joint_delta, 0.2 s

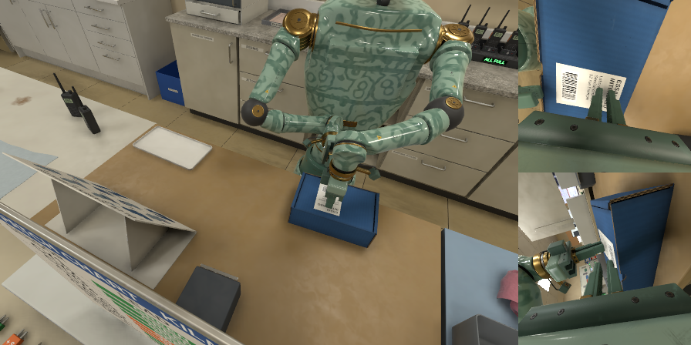R joints 58 24 -113 122 13 -133 64, 412 -64 105, 98 4 -21, -22 2 -98, 10. L joints 82 -7 -88 56 106 -101 -6, 521 -69 95, 3 -1 -100, 98 -18 3, 9. Torso joints 333. Base. Camera 1043 -216 717, -69 -9 -72, -17 98 4

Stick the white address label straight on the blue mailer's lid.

R510532479533494487517501 L503535490592509489562501 B500500500
